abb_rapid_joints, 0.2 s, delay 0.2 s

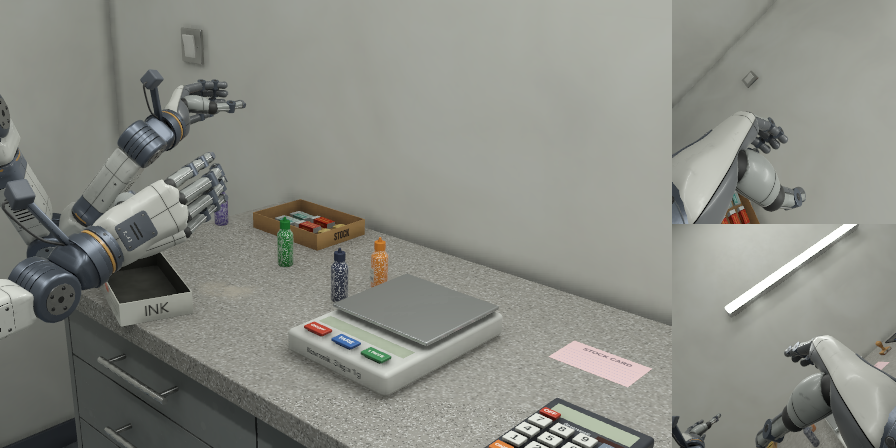R joints 20 66 -37 131 -110 -14 -115, 398 -54 305, 9 99 7, 90 -11 42, 96, tips 15 -12 123, 21 106 124, 4 106 125, -13 107 122, -28 104 102. L joints 9 23 6 132 -57 -78 122, 415 429 324, 87 49 4, 49 -85 -22, 62, tips 15 -8 124, 21 -85 125, 4 -85 125, -12 -85 122, -27 -84 111. Torso joints 644. Camera 604 -1064 595, 0 95 -32, 100 0 1
T_ROB_R: MoveAbsJ [20.1,66.1,-37.0,130.6,-109.6,-14.4,-115.1], vmax, fine, tool0;
T_ROB_R: g_MoveTo 96.0;
T_ROB_R: Set_thumb [14.9,-12.0,123.1];
T_ROB_R: Set_index [21.1,105.6,124.2];
T_ROB_R: Set_middle [3.9,106.3,125.3];
T_ROB_R: Set_ring [-12.6,106.7,121.6];
T_ROB_R: Set_little [-28.1,104.3,102.2];
T_ROB_L: MoveAbsJ [9.2,22.9,5.9,132.5,-56.9,-78.5,122.5], vmax, fine, tool0;
T_ROB_L: g_MoveTo 62.2;
T_ROB_L: Set_thumb [15.2,-7.6,124.5];
T_ROB_L: Set_index [21.0,-85.0,125.4];
T_ROB_L: Set_middle [4.1,-84.6,125.4];
T_ROB_L: Set_ring [-12.5,-84.9,121.6];
T_ROB_L: Set_little [-26.6,-84.2,110.5];
Set_torso [643.9];

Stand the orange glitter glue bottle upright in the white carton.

T_ROB_L: MoveAbsJ [4.1,29.8,4.8,130.4,-48.0,-71.3,117.6], vmax, fine, tool0;
T_ROB_L: g_MoveTo 50.8;
T_ROB_L: Set_thumb [15.2,-17.1,124.6];
T_ROB_L: Set_index [21.0,-79.0,125.3];
T_ROB_L: Set_middle [4.1,-81.6,125.1];
T_ROB_L: Set_ring [-12.5,-84.8,121.6];
T_ROB_L: Set_little [-27.2,-85.6,109.7];
